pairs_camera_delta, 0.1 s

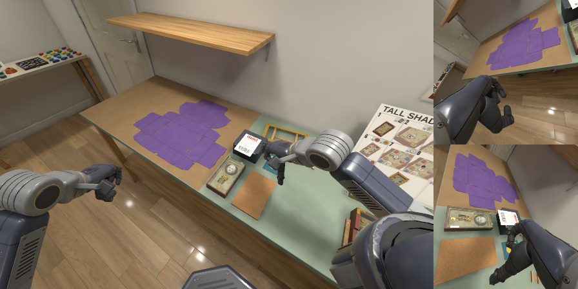R 184 76 575, 0 68 74, -32 -70 64, 76, tips 15 -15 122, 20 35 72, 4 118 123, -13 117 118, -19 34 62. L -309 138 518, 0 68 73, 2 73 -68, 9, tips 18 -30 107, 18 -64 108, 7 -44 74, -10 -40 66, -22 -39 59. Base. Camera 618, 0 -68 -74

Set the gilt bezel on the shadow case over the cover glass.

R: position x=+0 y=+0 z=+0 rotation rx=+0.0 ry=-0.1 rz=+0.1 grip=-1 thumb thumb_x=+0 thumb_y=+0 thumb_z=+0 index index_x=+0 index_y=+0 index_z=+0 middle middle_x=+0 middle_y=+0 middle_z=+0 little little_x=+0 little_y=+0 little_z=+0 | L: position x=+0 y=+0 z=+0 grip=+1 thumb thumb_x=+0 thumb_y=+0 thumb_z=+0 middle middle_x=+0 middle_y=+0 middle_z=+0 ring ring_x=+0 ring_y=+0 ring_z=+0 little little_x=+0 little_y=+0 little_z=+0 | base forward=+4 left=+6 turn_left=+5.3
